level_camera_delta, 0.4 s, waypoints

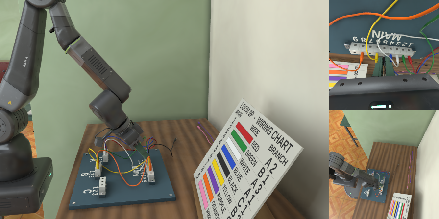R -68 409 966, 53 82 23, -40 1 91, 7. Base. Camera 479, 0 25 97, 100 1 0

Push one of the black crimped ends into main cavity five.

R500505500500500500494 B500500500
